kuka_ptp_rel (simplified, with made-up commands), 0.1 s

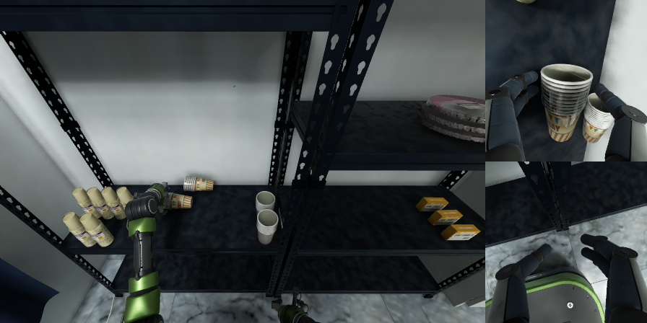R joints -3 -41 126 40 -53 76, 332 -172 432, 52 -12 -84, -18 -98 3, 44, tips 0 -31 145, 12 30 146, -12 31 146. L joints 15 13 107 14 -51 160, 673 355 619, 49 12 -86, 87 -4 49, 85, tips 0 52 146, 12 -50 147, -12 -51 146. Torso joints 258. Base. Head 0 38. Camera 118 0 1277, 79 0 -62, 0 -100 0

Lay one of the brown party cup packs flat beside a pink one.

R: GRIP(44.4)
L: PTP_REL {A1 0.08, A2 0.09, A3 -0.21, A4 0.12, A5 0.10, A6 -0.13}
L: GRIP(85.6)
